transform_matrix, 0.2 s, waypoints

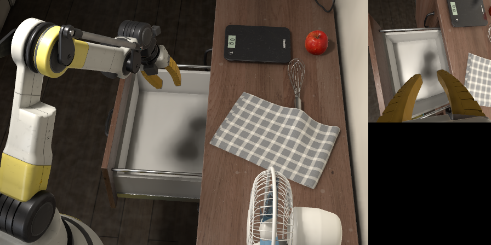R 594 -266 878, 20 -29 -94, -1 -96 29, 41. Camera -585 -442 2185, 62 7 -78, 9 -100 -2
matrix: 0.979 -0.013 0.204 0.594 0.047 -0.957 -0.285 -0.266 0.199 0.289 -0.936 0.878; gripper: 0.041

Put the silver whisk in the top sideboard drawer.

matrix: 0.977 -0.015 0.212 0.591 0.042 -0.964 -0.262 -0.320 0.209 0.265 -0.941 0.881; gripper: 0.040
